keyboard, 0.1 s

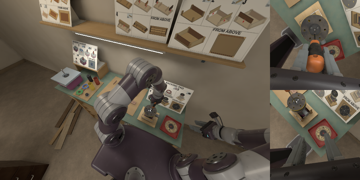R 380 595 171, -29 82 49, 87 1 50, 44. L 156 650 356, 0 100 1, 93 -1 36, 33. Base. Camera 975, 0 80 61, 100 0 0

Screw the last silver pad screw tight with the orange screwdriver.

L> a1 r1 q11 x32
